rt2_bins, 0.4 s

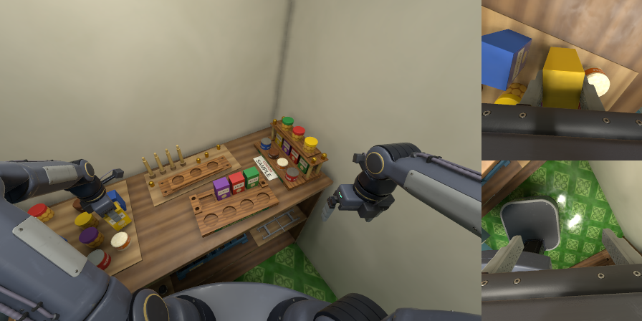R 310 -288 233, 0 0 -100, 0 -100 0, 110. L 380 456 100, 0 0 -100, -67 -74 0, 42. Base. Head 1 46. Camera 52 2 726, 69 1 -73, 1 -100 0

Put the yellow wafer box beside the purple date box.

0 128 128 128 128 128 128 0 150 64 140 128 128 109 179 128 128 128 128 128
